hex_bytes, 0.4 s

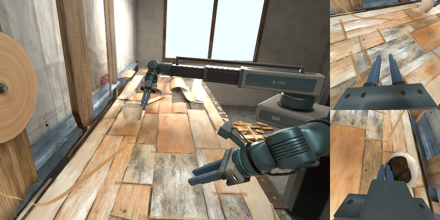R -98 367 946, -20 72 -67, -98 -17 11, 3. L 93 354 424, -61 66 44, 44 -18 88, 22. Camera 467, 1 37 93, 100 -4 0

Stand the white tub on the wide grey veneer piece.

8C276E8977FB807801FFF801801801800800800B8C
